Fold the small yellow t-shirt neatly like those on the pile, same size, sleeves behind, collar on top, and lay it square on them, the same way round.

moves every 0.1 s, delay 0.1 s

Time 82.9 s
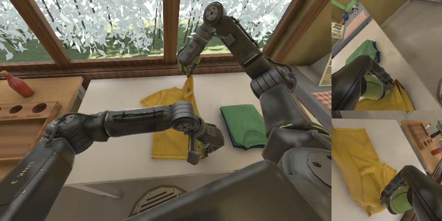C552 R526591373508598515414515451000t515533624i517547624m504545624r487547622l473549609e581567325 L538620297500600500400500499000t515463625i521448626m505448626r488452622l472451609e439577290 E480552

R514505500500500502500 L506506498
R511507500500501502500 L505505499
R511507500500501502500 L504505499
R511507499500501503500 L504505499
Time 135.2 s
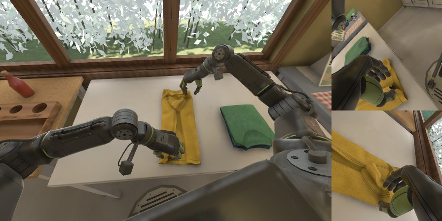C552 R531615370504600500401504515031t515523624i521570625m504570625r487570622l472573609e597580310 L502620291505600501400505506032t515477624i521430625m504430625r487430622l473428610e404584274 E480552

R503486500500502500500 L496492500
L498497500
R500499499
hold
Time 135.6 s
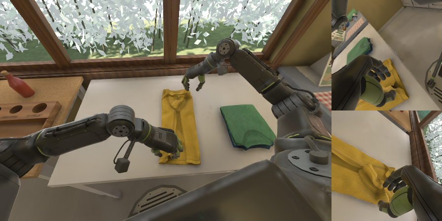C552 R532610370504600501402504518031t515523624i521570625m504570625r487570622l472573609e598578310 L501618291505600501400505506032t515477624i521430625m504430625r487430622l473428610e403582274 E480552

R499499498500501500500t500494500i500506500m500507500r500507500l500506500 Lt500506500i500493500m500493500r500493500l500493500
R492501496499503499500t500489500i500511500m500512500r500511500l500511500 L499498501500499500500t500510500i500490500m500490500r500490500l500490500
R485503494499505497500m500510500r500511500 L497498504500498500500i500491500
R482504493499507495500 L496498506500497500500
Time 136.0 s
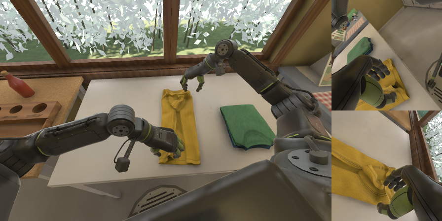C552 R530611369505600499402505521047t515516624i521578625m504578625r487578622l472581609e598578310 L501618292505600501400505505046t515483624i521423625m504423625r487422622l473420610e403582274 E480552

R482504492499507495500 L496498507500496500500
R482504492498507496500 L496498507500496500500
R482505492498507496500 L496498508500496500500
R483505492499507495500 L496498509500496501500
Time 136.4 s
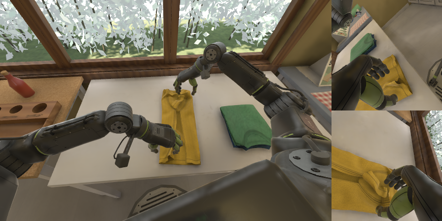C552 R523613366512599496406512531053t515512624i521581625m504581625r487582622l472584609e594580313 L499617295505600500400505499051t515486624i521420625m504420625r487420622l473418610e402581274 E480552

R483504493499506495500 L496498509500496501500e498494502
R482504493499506496500 L496497509500496500500
R483505492499506496500 L495497510500495500500
R487508493499504497500 L495497510500495500500
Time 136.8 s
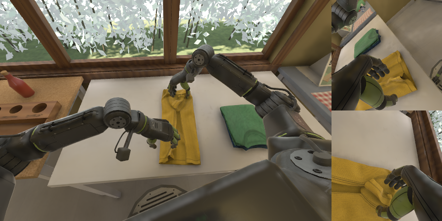C552 R516616363518598492410519540053t515512624i521581625m504581625r487582622l472584609e589582315 L498616300504600500400504493051t515486624i521420625m504420625r487420622l473418610e402579274 E480552

R491510494 L494497511500495500500
R493512493 L494497512500494501500
R493511493 L495497512500494501500
R496509496 L495497512500494500500
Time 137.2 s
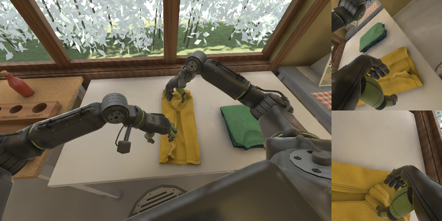C552 R512620361519598491412521542054t515512624i521581625m504581625r487582622l472584609e586584316 L496616305504600500401504485051t515486624i521420625m504420625r487420622l473418610e401578274 E480552

R499507498 L494497513500494500500
R501507499 L493497513500494500500
R502506499 L494497513500494500500
R504503497 L494497513500494501500
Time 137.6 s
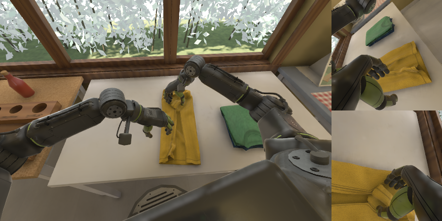C552 R512625360519598491411521541054t515512624i521581625m504581625r487582622l472584609e586586315 L493615312503600500403503475051t515486624i521420625m504420625r487420622l473418610e401577274 E480552

R507500495 L494497513500494501500
R509499494 L494497513500494500500
R509499494 L494497513500494500500
R509498495 L494497513501494501500
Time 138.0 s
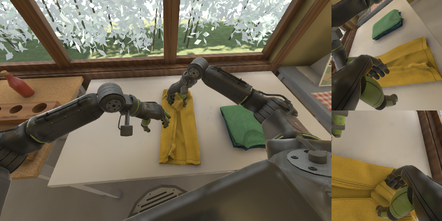C552 R515626359519598491411521541054t515512624i521581625m504581625r487582622l472584609e589586313 L490614318503600500406502466051t515486624i521420625m504420625r487420622l473418610e401576275 E480552

R508498495 L494497513500494501500
R509499495 L494497513500494500500
R509499494 L494497513500494500500
R509499494 L494496512500494500500
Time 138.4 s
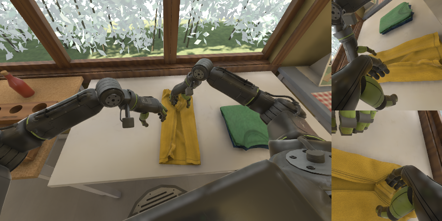C552 R519626357519598491411521541054t515512624i521581625m504581625r487582622l472584609e593585311 L488613324502600500409502458051t515486624i521420625m504420625r487420622l473418610e401575276 E480552

R508498495 L494496512500494500500
R508498495 L494497512500494501500
R509499495 L495497511500495501500
R509499494 L495497510500495500500
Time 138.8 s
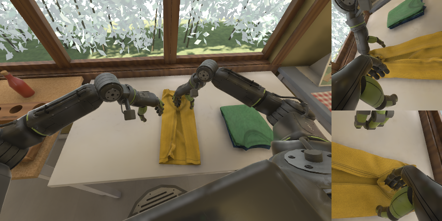C552 R523626355519598491411521541054t515512624i521581625m504581625r487582622l472584609e597584309 L485612330501600500414501450051t515486624i521420625m504420625r487420622l473418610e402574277 E480552

R509498495501501500500 L495498510501495500500
R508493498502504503500 L495498510501495500500
R508488502503507505500 L495497509500496500500
R508485504504508505500 L496497508500496500500
